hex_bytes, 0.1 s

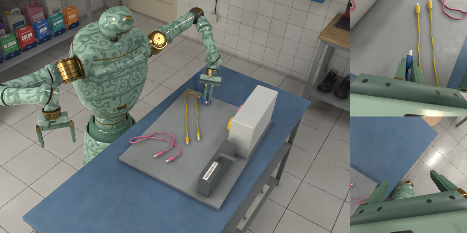R -424 1071 1058, 6 98 -19, -96 1 -28, 110. L 223 1217 1563, -13 82 -55, -98 -1 21, 14. Base. Camera 2057, 3 65 76, 100 -4 0

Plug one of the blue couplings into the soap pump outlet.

80080080080080080000080E7A480687F80D72FFF0800800800
